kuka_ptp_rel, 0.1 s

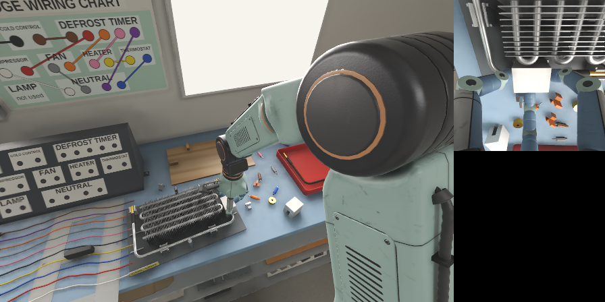R joints -8 15 116 -1 38 34, 401 58 47, 1 1 -100, 90 -43 0, 37, tips 0 -31 146, 29 20 146, -11 7 141. Torso joints 210. Base. Camera 52 184 633, 69 -22 -69, -30 -95 0

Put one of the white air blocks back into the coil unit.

PTP_REL {A1 -0.04, A2 0.23, A3 -0.03, A4 -0.04, A5 -0.19, A6 0.08}
GRIP(22.4)
SET_index({index_x -1.7, index_y 2.7, index_z -0.1})
SET_middle({middle_x 0.4, middle_y -0.9, middle_z -1.0})
